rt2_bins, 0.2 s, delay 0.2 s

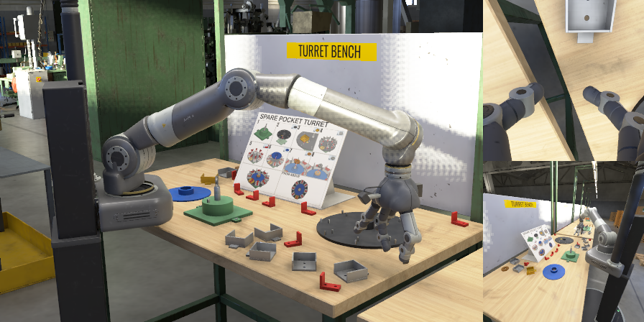R 626 -458 926, 0 0 -100, -4 100 0, 51, tips 0 -38 175, 30 123 159, 0 36 178, -30 123 159. Base. Camera -69 -1583 1450, 27 94 -23, 96 -28 -3

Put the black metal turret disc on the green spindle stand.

0 128 128 128 128 128 128 168 128 128 128 128 128 128 128 128 128 128 128 128 117 127 151
